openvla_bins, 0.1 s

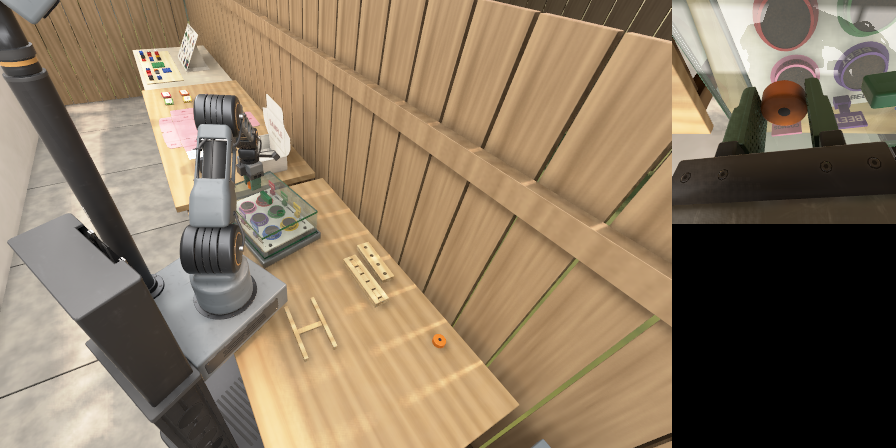R -317 -155 1231, -6 74 67, 65 54 -53, 37. Base. Camera 1691, 6 -74 -67

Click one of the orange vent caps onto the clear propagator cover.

128 131 131 128 128 128 0 128 128 128
